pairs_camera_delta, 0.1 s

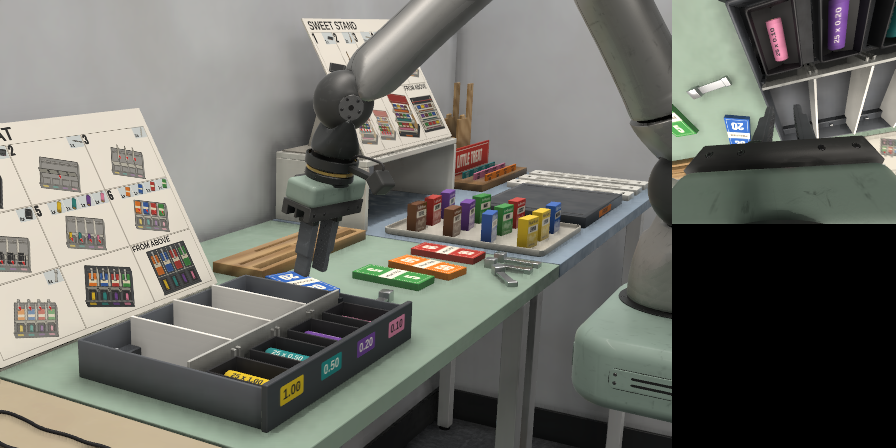R -32 53 1230, -19 93 31, -62 14 -78, 27. Base. Camera 415, 2 -97 -22

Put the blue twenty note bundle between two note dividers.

position x=-10 y=-11 z=+47 rotation rx=-2.8 ry=+3.7 rz=-2.7 grip=+40
